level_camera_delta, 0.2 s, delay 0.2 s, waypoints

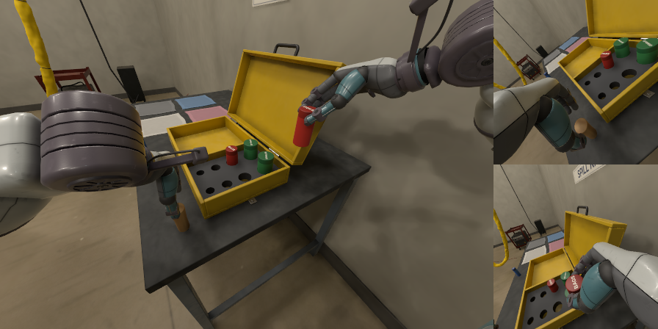R 151 153 398, -70 72 7, 10 1 99, 36, tips 21 28 153, 30 84 155, 6 86 155. L -175 315 270, 0 100 1, 35 1 -94, 58, tips 21 -18 153, 30 -97 155, 6 -97 154. Base. Head -22 38. Camera 440, 0 62 79, 100 0 0

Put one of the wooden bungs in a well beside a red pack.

R433514513500479501486t502524494i500483496m500492498 L500499500500500500501t500500500i500500500m500500500
